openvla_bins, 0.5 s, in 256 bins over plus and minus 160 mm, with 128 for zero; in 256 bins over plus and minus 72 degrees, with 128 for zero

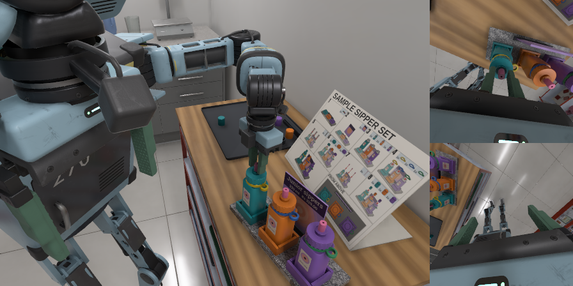R -108 56 274, 3 82 57, -48 51 -71, 110. L 110 58 710, 2 83 56, 50 48 -72, 26. Base. Camera 658, -2 -82 -57

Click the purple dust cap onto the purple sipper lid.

128 128 128 128 128 128 255 126 91 146 128 128 128 112 128 128 128
